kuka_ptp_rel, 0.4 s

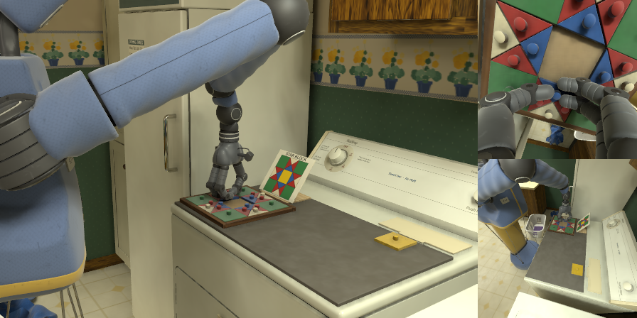R joints 116 0 -112 106 -61 19 -15, 611 203 25, 0 1 -100, -85 -52 -1, 6, tips 0 -17 159, 15 9 159, -15 14 160. Torso joints 646. Base. Camera 153 -1168 523, 33 91 -25, 94 -33 1

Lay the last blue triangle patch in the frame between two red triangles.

PTP_REL {A1 0.35, A2 0.11, A3 0.32, A4 0.06, A5 -0.22, A6 0.39, A7 0.02}
GRIP(29.3)
SET_thumb({thumb_x 0.0, thumb_y -10.6, thumb_z 0.9})
SET_index({index_x 0.0, index_y 10.5, index_z 0.5})
SET_middle({middle_x 0.0, middle_y 10.3, middle_z -0.3})
